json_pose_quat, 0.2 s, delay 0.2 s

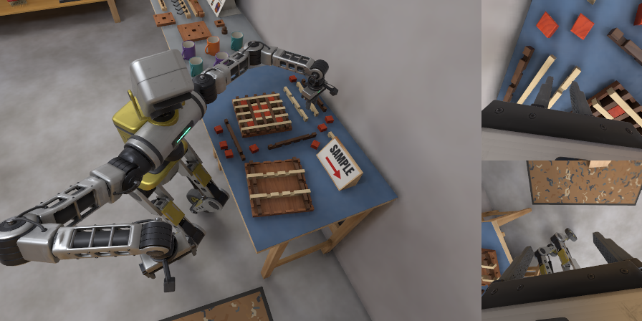R 314 -345 192, 0 0 -100, -50 -86 0, 110. L 405 548 84, 5 14 -99, -33 -93 -14, 32. Base. Camera 548 -437 983, -25 50 -83, 87 49 3
{"right": {"position": [0.314, -0.345, 0.192], "rotation": [0.001, -0.965, 0.260, 0.002], "gripper": 0.110}, "left": {"position": [0.405, 0.548, 0.084], "rotation": [0.072, -0.983, 0.167, -0.011], "gripper": 0.032}, "base": [0.000, 0.000, 0.000]}

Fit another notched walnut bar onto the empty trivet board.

{"left": {"position": [0.399, 0.646, 0.078], "rotation": [0.091, -0.952, 0.290, -0.027]}}
